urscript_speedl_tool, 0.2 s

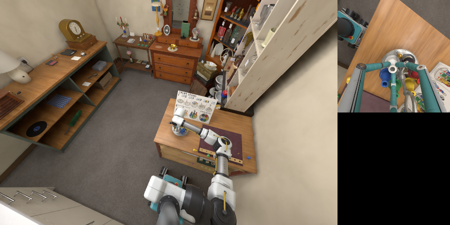R 88 1043 491, 0 100 3, 27 -3 96, 17, tips 0 -17 199, 10 6 199, -15 8 200. Base. Camera 1957, 0 84 55, 100 0 0

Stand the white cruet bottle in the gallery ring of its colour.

speedl(in_tool([0.000, 0.000, 0.000, 0.00, 0.00, 0.00]), a=5)
rq_move(227)
set_thumb([0.000, -0.013, 0.001])
set_index([0.008, 0.003, 0.000])
set_middle([-0.008, 0.007, 0.000])
set_base([0.000, 0.000, 0.00])
